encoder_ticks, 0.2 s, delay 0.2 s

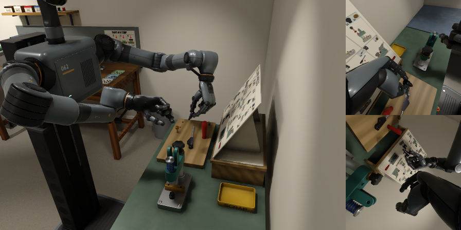R joints 85 57 -109 135 -12 -80 34, 526 -45 295, 88 -41 -25, 41 91 -6, 17, tips 17 23 124, 26 70 125, 6 44 75, -13 40 66. L joints 47 49 -32 98 82 -90 24, 566 144 235, -51 -13 -85, -77 50 39, 4, tips 16 -31 123, 24 -58 125, 6 -45 64, -14 -43 56. Torso joints 710. Base. Camera 865 -737 742, -36 80 -48, 92 39 -4
3010,2699,813,3585,1914,1138,2436,17,17,23,124,26,70,125,6,44,75,-13,40,66,2582,2602,1679,3160,2983,1028,2322,4,16,-31,123,24,-58,125,6,-45,64,-14,-43,56,710,0,0,2048

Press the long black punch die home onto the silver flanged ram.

3041,2522,768,3511,1889,1072,2332,17,17,23,124,26,70,125,6,44,75,-13,41,65,2758,2438,1618,2922,3015,953,2425,0,22,-53,116,22,-35,115,6,-44,64,-13,-43,56,707,0,0,2048
